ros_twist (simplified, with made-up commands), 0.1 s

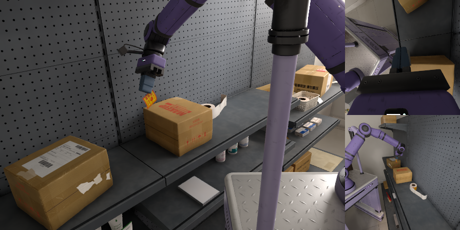R 501 526 262, -54 20 -82, 67 69 -27, 0. Camera -276 364 517, 91 9 -41, 7 -100 -6

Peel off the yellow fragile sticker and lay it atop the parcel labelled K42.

twist: {linear: {x: -0.157, y: 0.173, z: 0.011}, angular: {x: 0.02, y: 0.53, z: -0.51}}
gripper: {position: 0.003}
